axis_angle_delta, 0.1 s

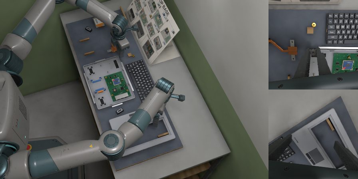R 746 51 970, 0 0 -100, -45 -89 0, 128. L 587 454 922, 0 1 -100, 39 -92 -1, 19. Base. Camera 525 -632 2510, 6 47 -88, 99 -11 1

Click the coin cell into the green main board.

right position: 0.0 0.0 0.0
left position: -1.7 -6.9 0.0; rotation: -0.15 0.07 -0.99 3.5; gripper: 0.0
base: 0.0 0.0 0.0
